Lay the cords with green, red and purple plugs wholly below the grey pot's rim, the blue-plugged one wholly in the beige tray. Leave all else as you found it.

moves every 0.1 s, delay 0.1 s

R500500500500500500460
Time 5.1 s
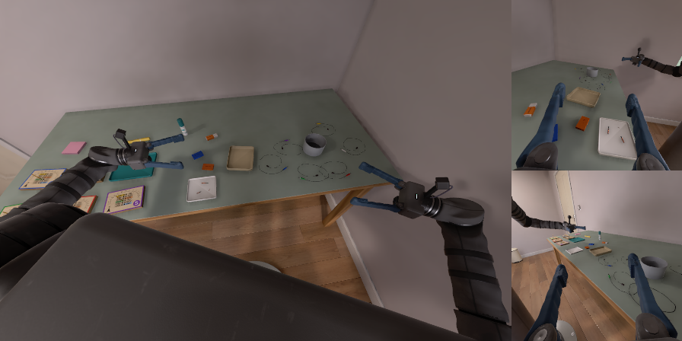C554 R580617324411507546545491589124e613622215 L431618358597507522522502402124e363594263

R499501501499500499460
R497503503497499497460
R493506507493498494500
R489509511490497491460
R485512515486497488460
R483514517484496485460
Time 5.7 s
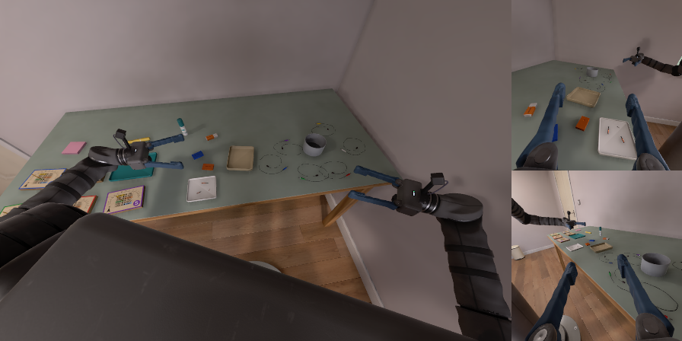C554 R578618326411514544543494590084e615621217 L431618358597507522522502402124e363594263

R481515518483496483460
R482516518483496482460
R481516518483497482460
R482516518484497481472
R482516518485498480500
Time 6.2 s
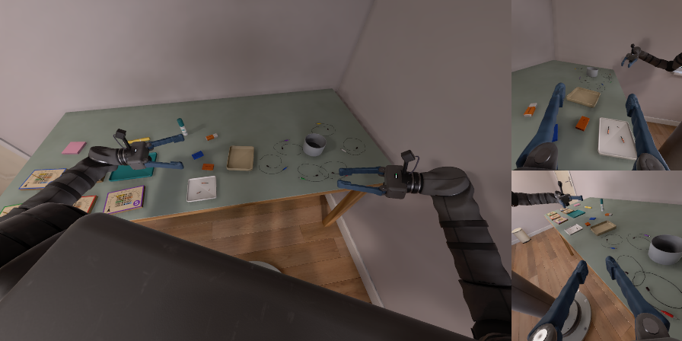C554 R570625333416544531538507592020e623613233 L431618358597507522521502402124e363594263

R482516518486498479500e504482546
R483516517487498478500e500483547
R483516517488498477500
R484516516490498477500
R484515516491498476500
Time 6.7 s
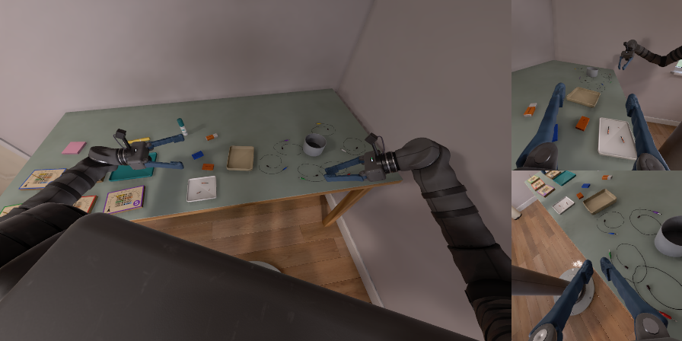C554 R563631339430569519538513592017e624607248 L431618358597507522521502402124e363594263

R484515515492498476500
R485514515493498475500
R485514514494497475500
R486514513495497475500
R486515513496497475500
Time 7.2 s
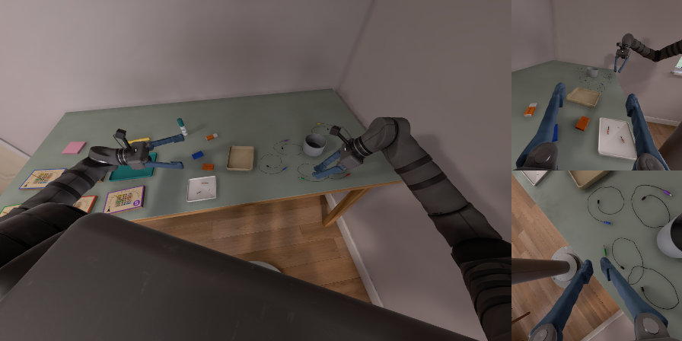C554 R556638346459591507538510592017e619596271 L431618358597507522521502402124e363594263

R486516513497497475500e477472545
R487516512497497476500e477470543
R489516511497497479500e477469540
R492515508498497483500e480474532
R495514506498498487500e483481523
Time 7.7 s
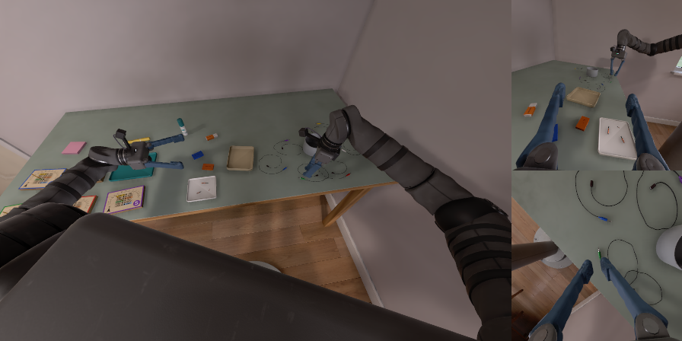C554 R551644351490599501537503593017e610585287 L431618358597507522522502402124e363594263

R497511504499499491500e488487515
R498507503e493490510
hold
R499502500
hold
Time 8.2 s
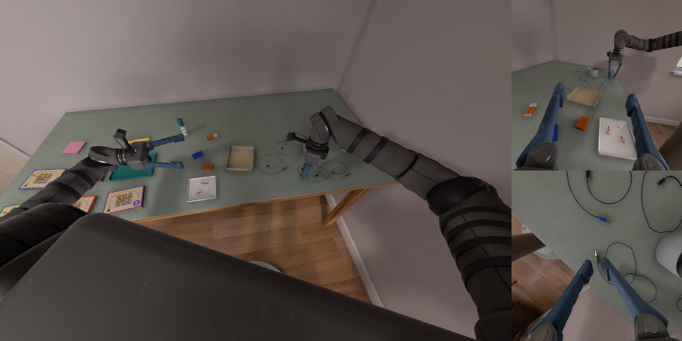C554 R550648352500600500536500593017e607581291 L431618358597507522522502402124e363594263

hold
R500500500
hold
R500501500
R500506501e500498501
R499513501500501500500e499498502
R499520501
R499524501500502500500
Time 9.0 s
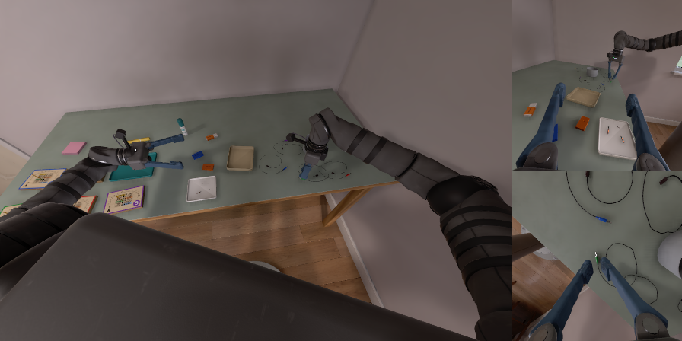C554 R549650352500600500536500593017e606581292 L431618358597507522522502402124e363594263

R500525500
R500521500
R500514500
hold
hold
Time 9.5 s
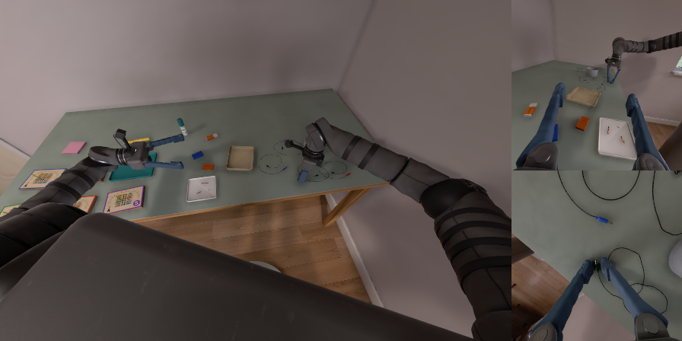C554 R549658353500600500537500593016e605584291 L431618358597507522522502402124e363594263

R500503500500500500492
R500503500500500500492
R500503500500500500492
R500503500500500500493
R500502500500500500493
hold
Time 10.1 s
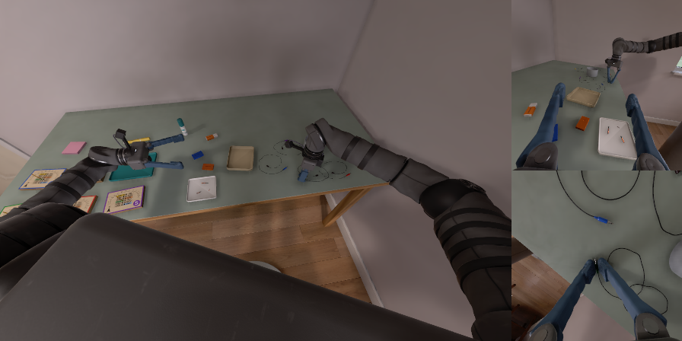C554 R549658353500600500537500593005e605584291 L431618358597507522522502402124e363594263

hold
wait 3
R500496499
R500489499
R500476500502501501500
R501463501504502502500
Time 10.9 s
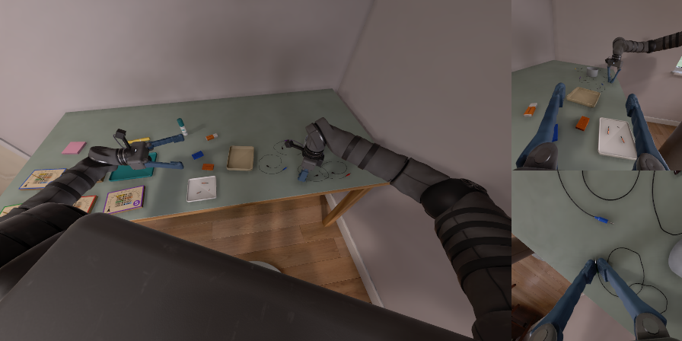C554 R549655352500600500537500593004e606583291 L431618358597507522522502402124e363594263

R504449503506504504500
R506437504508505506500
R510429505509506507500e527476488
R512426505509506507500e527475487
R515426505508505507500e525475487
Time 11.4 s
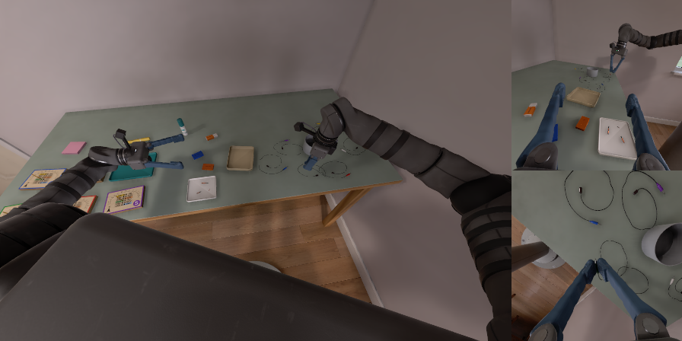C554 R552632354493599512544493590004e615574288 L431618358597507522522502402124e363594263

R517425505508505507500
R517426505507505507500
R517426505507505507500
R516426505508505507500
R515425504508505507500
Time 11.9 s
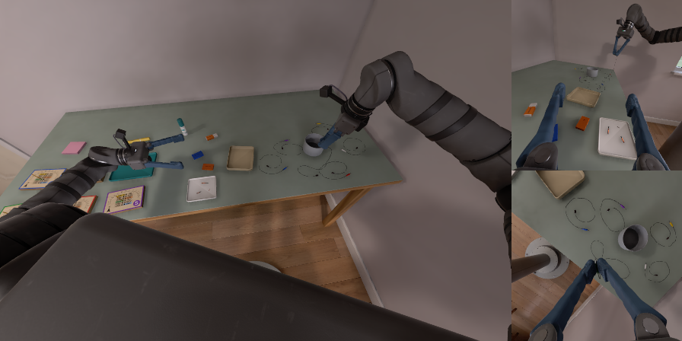C554 R558602356485596523551488585004e624562283 L431618358597507522522502402124e363595263

R513425503508505507500e511473492
R510424503508505506500e508473494
R506424502509505506500e505473497
R503424503509505506500e503471498
R501424505508504505500e498466502
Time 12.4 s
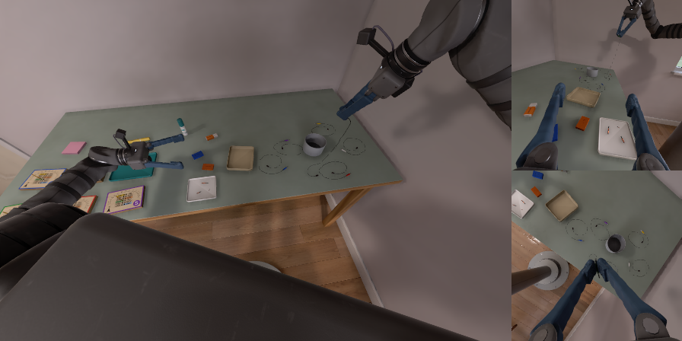C554 R562572357478591536558482579004e627551281 L431618358597507522522502402124e363595263

R501425510506504504500e493462507
R501429519507504504500
R501437528508505505500
R501452537510506507500
R501465543512506508500
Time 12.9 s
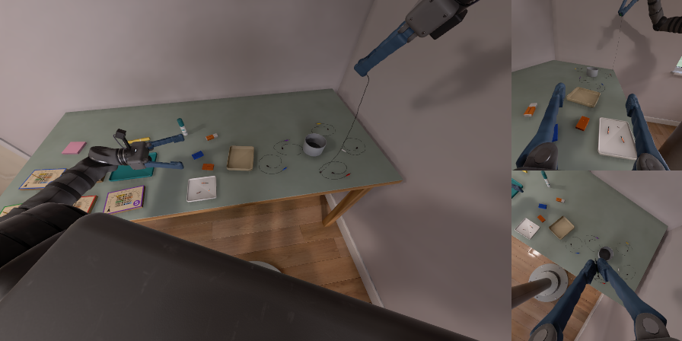C554 R563545365475585546564479574004e623538284 L431618358597507522522502402124e363594263

R502477547512506509500
R502484549512506508500
R503490549509505506500
R502496548506503503500e480505518
R503499547504502501500e477501519
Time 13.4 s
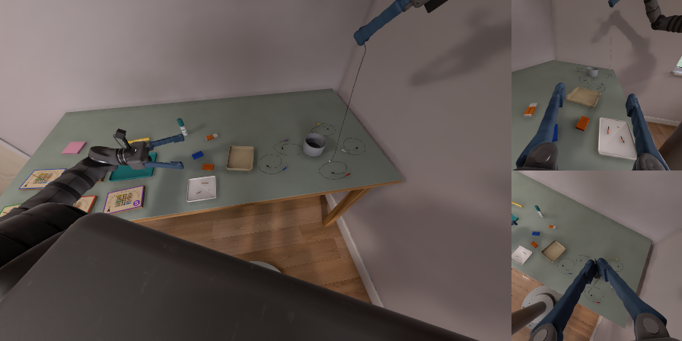C554 R563538382471576557571477567004e619540289 L431618358597507522522502402124e363594263

R503500546504502500500e475498519
R503500541503502499500e477496516
R502500533503502499500
R501500523
R501500514
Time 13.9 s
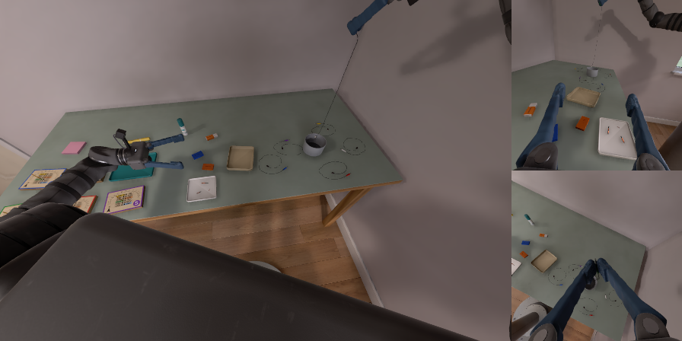C554 R564538399472574561572475564004e608538296 L431618358597507522522502402124e363594263

hold
hold
hold
hold
hold
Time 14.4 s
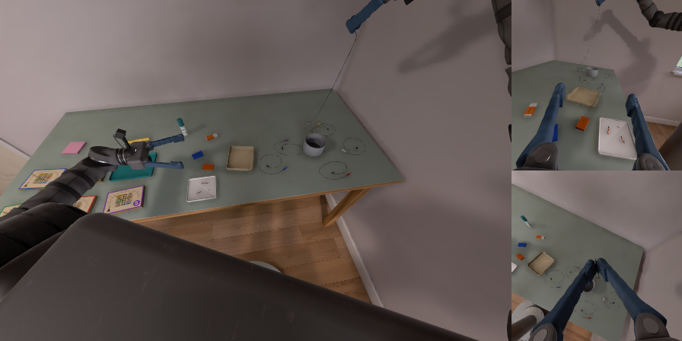C554 R564538401472574562573474564004e607538297 L431618358597507522522502402124e363594263

hold
hold
hold
hold
hold
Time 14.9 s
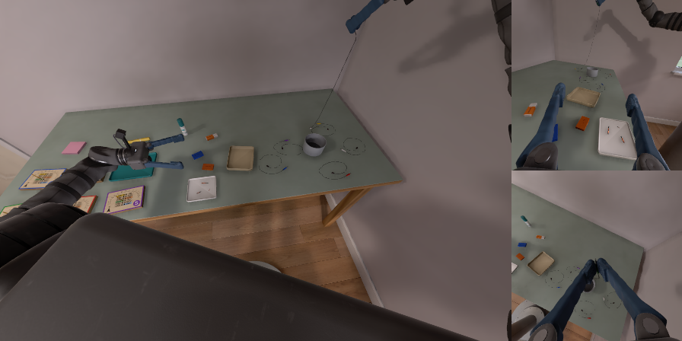C554 R564538401472574562572474564004e607538297 L431618358597507522522502402124e363594263

hold
hold
hold
hold
hold
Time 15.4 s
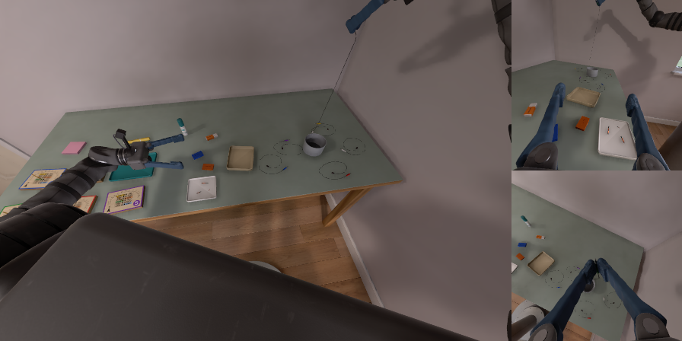C554 R564538401472574562572474564004e607538297 L431618358597507522522502402124e363594263

hold
hold
hold
hold
hold
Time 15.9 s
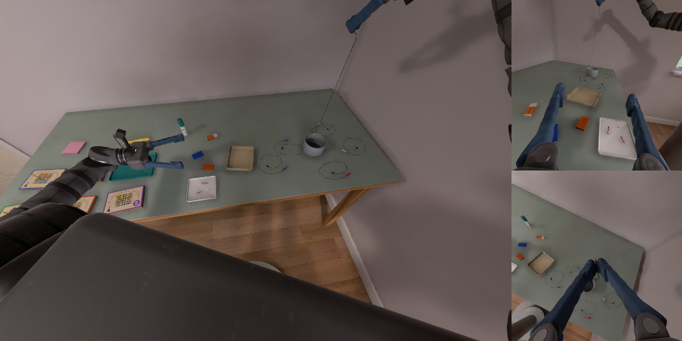C554 R564538401472574562572474564004e607538297 L431618358597507522522502402124e363594263

hold
hold
hold
hold
hold
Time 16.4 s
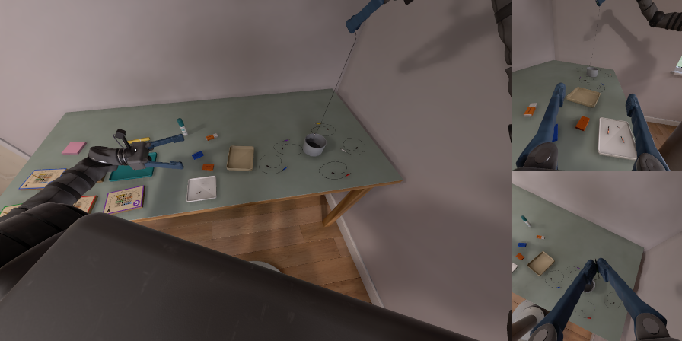C554 R564538401472574562572474564004e607538297 L431618358597507522522502402124e363594263

hold
hold
hold
hold
hold
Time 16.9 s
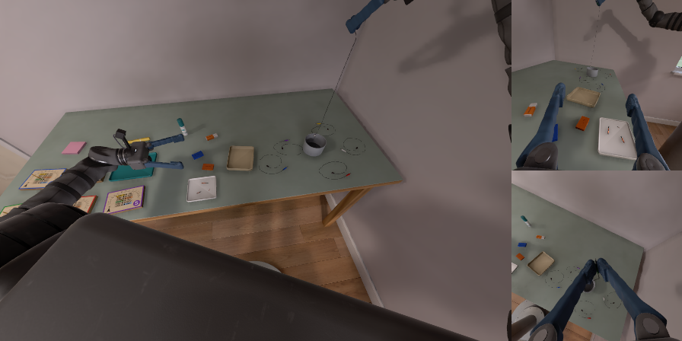C554 R564538401472574562572474564004e607538297 L431618358597507522522502402124e363594263

hold
hold
hold
hold
hold
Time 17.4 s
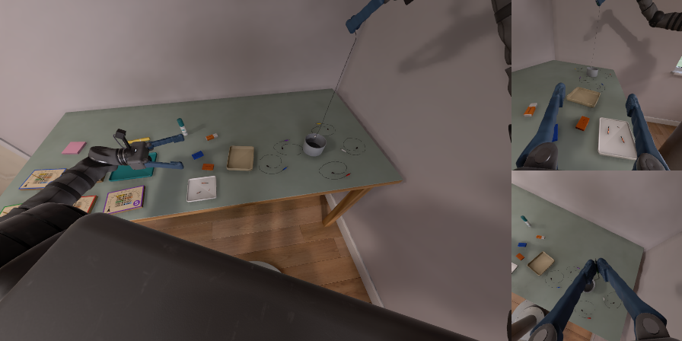C554 R564538401472574562572474564004e607538297 L431618358597507522522502402124e363594263

hold
hold
hold
hold
hold
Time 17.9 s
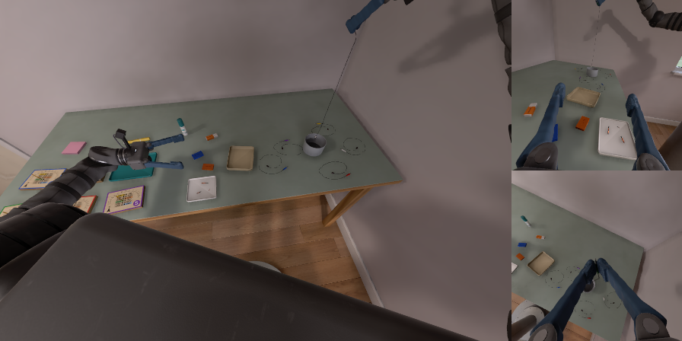C554 R564538401472574562572474564004e607538297 L431618358597507522522502402124e363594263

hold
hold
hold
hold
R502514508
